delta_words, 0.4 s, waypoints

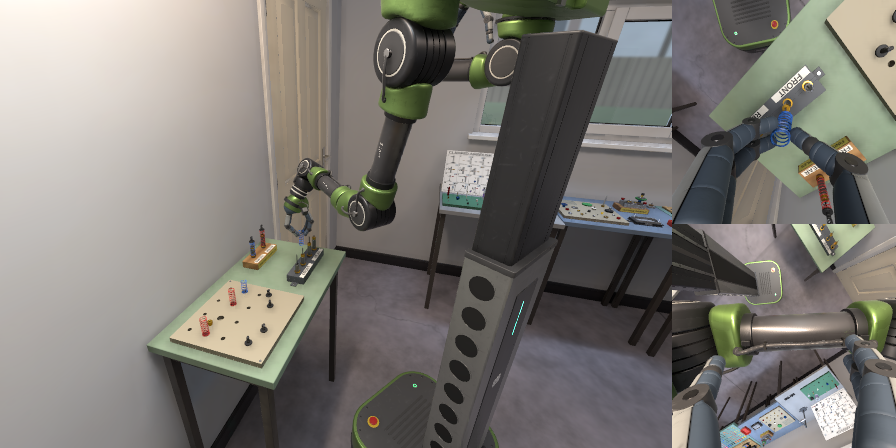R 401 -104 1110, 0 100 0, -63 0 78, 126, tips 0 -75 146, 12 74 147, -12 74 147. L -124 537 1047, 10 99 4, -90 10 -42, 12, tips 0 14 145, 12 -15 146, -12 -15 147. Base. Camera 1537, 1 43 90, 100 -2 0

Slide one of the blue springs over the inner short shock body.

R right 0 tipaway 0 L right 3 down 34 away 1 tipaway 1 close 12t500494498i500505498m500505499 B500500500
